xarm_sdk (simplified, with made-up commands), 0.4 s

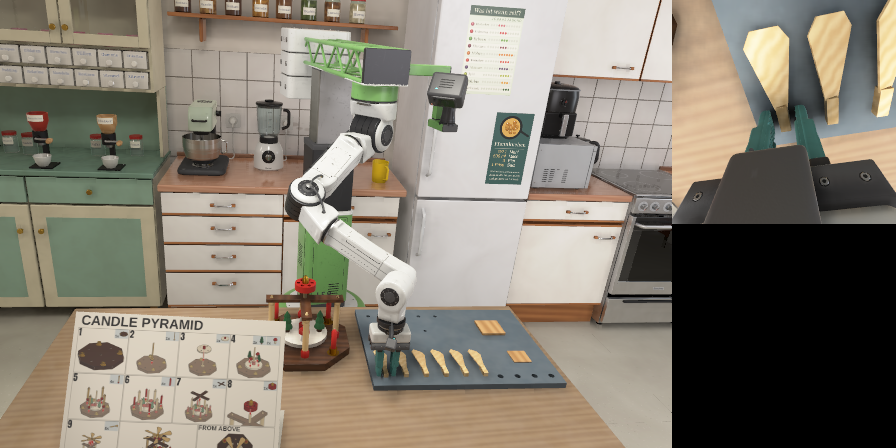R 831 -110 32, 0 0 -100, 21 98 0, 26. Base. Camera 1811 -602 834, -88 30 -36, 30 95 6
arm.set_servo_cartesian([831.4, -110.0, 32.0, 179.9, -0.1, 167.7])
arm.set_gripper_position(236)
base.move(0.0, 0.0, 0.0)

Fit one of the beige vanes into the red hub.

arm.set_servo_cartesian([831.5, -110.2, 31.8, 179.8, -0.1, 167.7])
arm.set_gripper_position(1)
base.move(0.2, -0.1, 0.0)
